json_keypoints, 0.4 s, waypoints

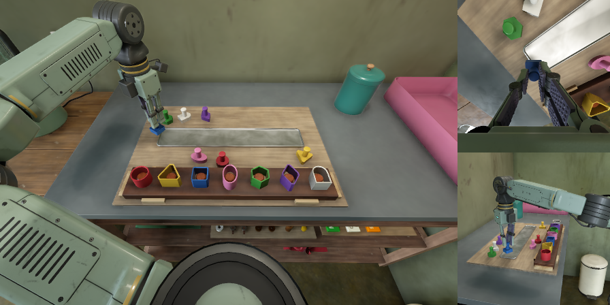R 689 220 913, 0 1 -100, -57 -82 -1, 17. Base. Head 0 50. Camera 233 0 1297, 65 0 -76, 0 -100 0
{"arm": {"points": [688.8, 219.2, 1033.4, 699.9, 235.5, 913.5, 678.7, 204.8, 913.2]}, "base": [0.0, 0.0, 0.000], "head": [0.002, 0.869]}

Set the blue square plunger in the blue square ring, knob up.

{"arm": {"points": [563.3, 112.8, 1067.1, 566.1, 129.4, 947.0, 559.9, 95.3, 947.2]}, "base": [-0.1, 0.1, 0.000]}
